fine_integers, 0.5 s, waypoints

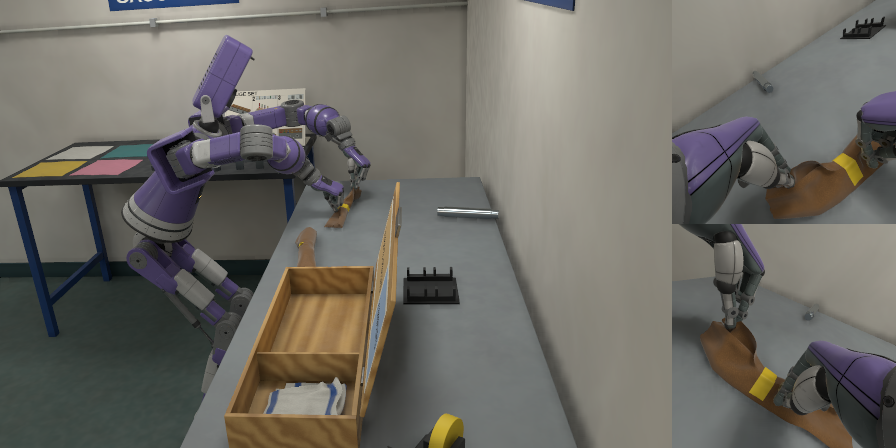R 530 -28 885, 4 21 -98, 100 -7 3, 0, tips 8 50 122, 19 43 121, 6 46 62, -10 44 55. L 591 86 932, -19 -15 -97, -93 34 13, 0, tips 15 -40 126, 16 -53 126, 6 -45 63, -11 -43 56. Base. Camera 795 -2041 1628, -12 92 -37, 99 11 -6
52969,-2785,88547,-21941,-20534,-2632,0,844,4984,12161,1934,4288,12137,633,4633,6171,-995,4391,5473,59115,8611,93248,16802,-23564,133,0,1476,-4049,12591,1643,-5268,12597,619,-4492,6261,-1071,-4280,5556,0,0,0

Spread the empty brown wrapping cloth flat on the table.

52436,-2154,87547,-22070,-20559,-2825,0,1257,4553,12319,2030,4812,12335,633,4433,6671,-991,4111,5951,59113,8612,93250,16801,-23565,135,0,1895,-7770,10815,2376,-1787,10705,620,-4493,6250,-1074,-4288,5558,-2,-10,0
